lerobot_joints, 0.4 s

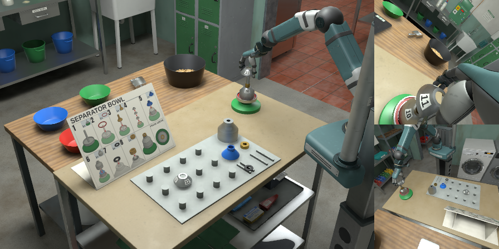R joints -6 39 87 16 0, 721 84 208, 0 0 -100, 99 10 0, 69, tips 15 5 125, 24 88 126, 6 89 125. Torso joints 755. Base. Camera -883 1121 1158, 76 -34 -55, -41 -91 0
{"j1.pos": -5.9, "j2.pos": 39.4, "j3.pos": 87.0, "j4.pos": 16.3, "j5.pos": 0.1, "grip.pos": 72, "thumb_x.pos": 15.0, "thumb_y.pos": 4.5, "thumb_z.pos": 124.5, "index_x.pos": 24.1, "index_y.pos": 87.9, "index_z.pos": 125.6, "middle_x.pos": 6.4, "middle_y.pos": 89.0, "middle_z.pos": 125.5, "t1.pos": 754.7, "forward.pos": 0.0, "left.pos": 0.0, "turn_left.pos": 0.0}

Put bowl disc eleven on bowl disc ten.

{"j1.pos": -4.7, "j2.pos": 42.5, "j3.pos": 84.7, "j4.pos": 15.1, "j5.pos": -0.3, "grip.pos": 57, "thumb_x.pos": 15.3, "thumb_y.pos": 10.9, "thumb_z.pos": 125.1, "index_x.pos": 23.8, "index_y.pos": 84.4, "index_z.pos": 125.7, "middle_x.pos": 6.5, "middle_y.pos": 86.5, "middle_z.pos": 125.4, "t1.pos": 754.7, "forward.pos": 0.0, "left.pos": 0.0, "turn_left.pos": 0.0}
